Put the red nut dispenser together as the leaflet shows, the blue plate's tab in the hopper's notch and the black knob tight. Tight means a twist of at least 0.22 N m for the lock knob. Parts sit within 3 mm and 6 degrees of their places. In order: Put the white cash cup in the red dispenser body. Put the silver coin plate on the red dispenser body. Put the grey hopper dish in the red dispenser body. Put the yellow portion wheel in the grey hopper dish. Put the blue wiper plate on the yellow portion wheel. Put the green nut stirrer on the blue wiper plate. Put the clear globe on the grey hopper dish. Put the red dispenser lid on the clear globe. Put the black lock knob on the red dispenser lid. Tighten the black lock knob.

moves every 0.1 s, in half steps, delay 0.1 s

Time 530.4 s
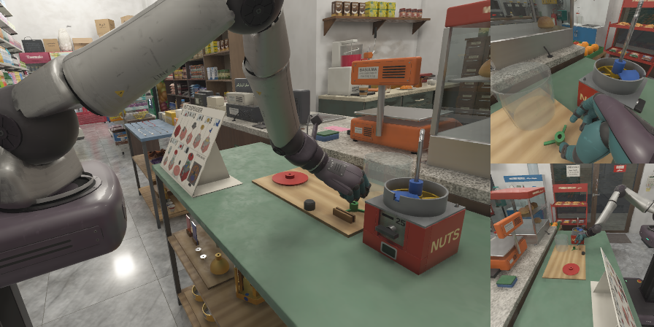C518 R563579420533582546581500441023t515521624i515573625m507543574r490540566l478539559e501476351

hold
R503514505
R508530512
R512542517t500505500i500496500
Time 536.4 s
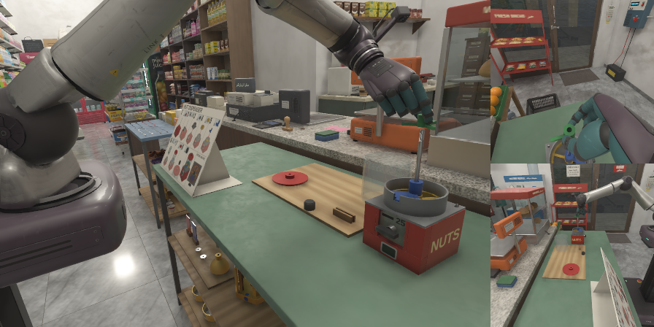C518 R581526384556583493489499401006t515533624i515562625m507545563r490542556l478542551e493462356

R498514499
R498514499
R498514499
R497514500
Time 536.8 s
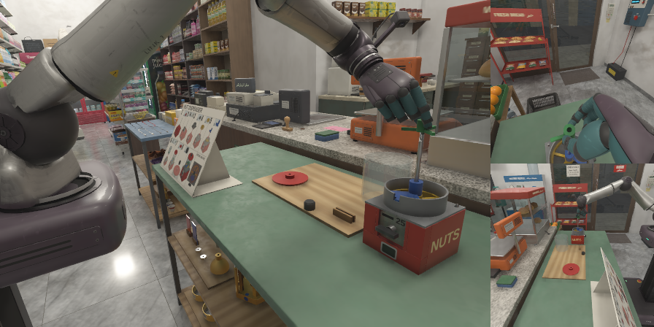C518 R581528384556582493489500401006t515533624i515562625m507545563r490542556l478542551e493462355

R497514500
R498514499
R498514499
R498514499
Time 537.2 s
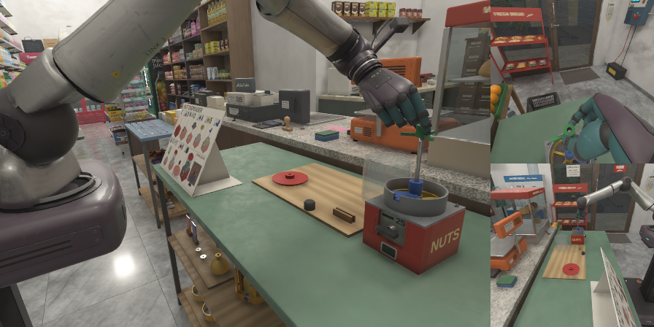C518 R581531384557582493489500401006t515533624i515562625m507545563r490542556l478542551e494463356

R498514499
R498514499
R497512497
R497508497
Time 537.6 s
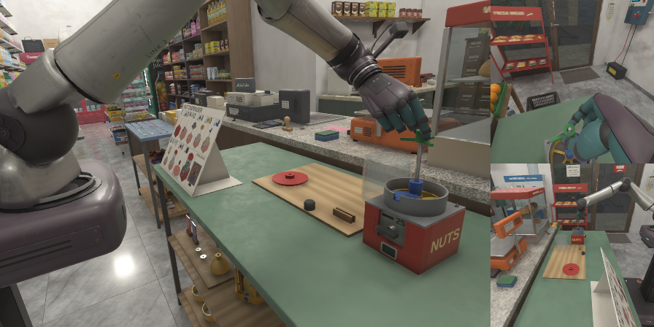C518 R581533384557582493489500401006t515533624i515562625m507545563r490542556l478542551e494464356

hold
hold
R498500499
hold
hold
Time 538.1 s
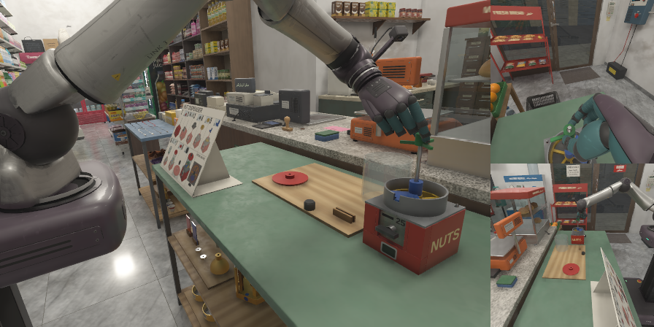C518 R581534384557582493489500401006t515533624i515562625m507545563r490542556l478542551e495465356

R498522499
R498548499
R497574500499500502500
R497584500
R497574500
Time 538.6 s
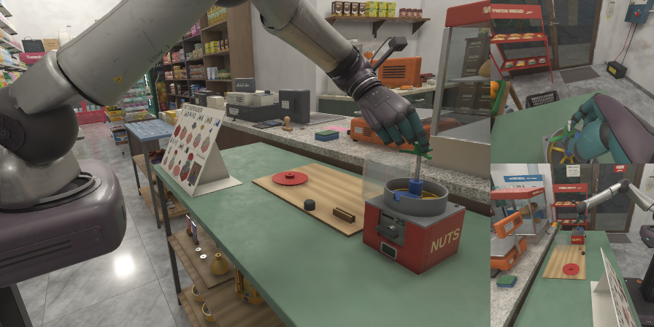C518 R581540384556582493489500401006t515533624i515562625m507545563r490542556l478542551e496467356

R497558497
R498538499
R498524499t502515495i502485495r500501500
Rt501505499i501495499
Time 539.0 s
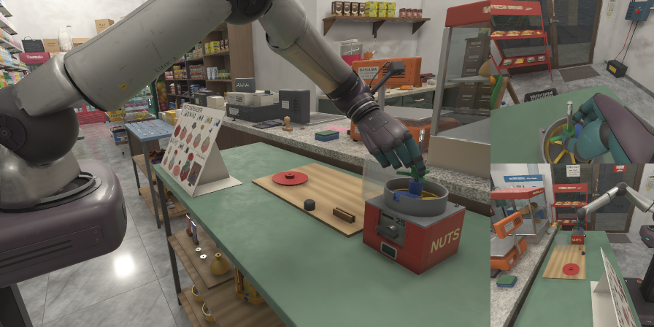C518 R581551384556583493488499401006t515533624i515562625m507545563r490542556l478542551e499472357

Rt500499500i500501500r500499500
Rt500497500i500503500r500499500
Rt500495500i500505500
Rt500492500i500507500m500500502r500499504l501498502
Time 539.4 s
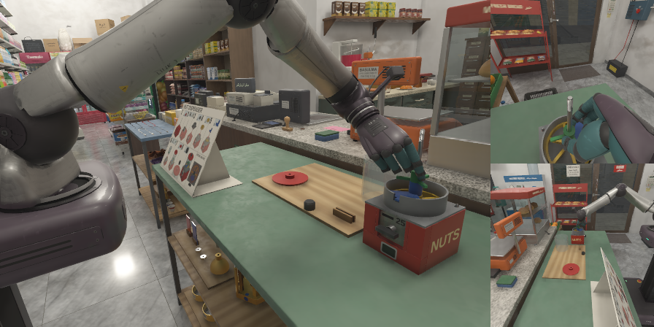C518 R581553384556583493489499401009t515530624i515564625m507545563r490542556l478542551e500473358

Rt500494500i500505500m499498507l500498505
Rm499498508r500499508l500499504
Rm499499507l500499506
R487492500m500501505
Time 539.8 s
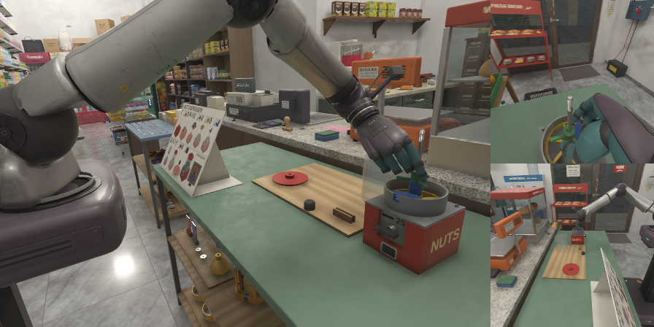C518 R581553384556583493489499401018t515524624i515570625m506543569r490541561l478540554e500473358

R466484503m500500502r500500502l501499504
R449466512500496500500t500487500i500512500m500500502e482464485
R439448527500492497500t500476500i500524500m500500501r500500501
R454442550501482496500t500470500i500529499
